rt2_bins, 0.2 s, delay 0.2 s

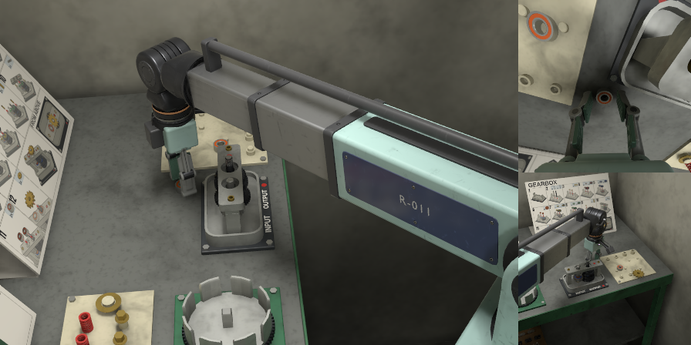R 740 -179 22, 0 0 -100, -86 50 0, 40. Base. Camera -43 654 934, 47 -63 -62, -83 -56 -5

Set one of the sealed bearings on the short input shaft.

0 128 128 128 128 128 128 255 128 128 128
